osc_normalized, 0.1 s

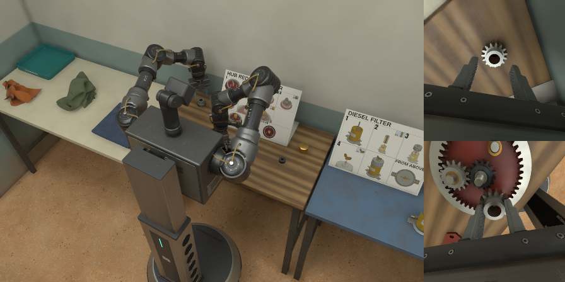R 343 -28 106, -1 -2 -100, -70 -72 2, 33. L 629 287 73, 0 0 -100, 76 -65 0, 54. Base. Camera -710 -721 1565, 54 39 -75, 52 -85 -6

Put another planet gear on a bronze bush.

[0.006, 0.009, -0.011, -0.045, 0.050, 0.001, 1.00, 0.000, 0.000, 0.000, 0.000, 0.000, 0.000, 0.01, 0.000, 0.000, 0.000]
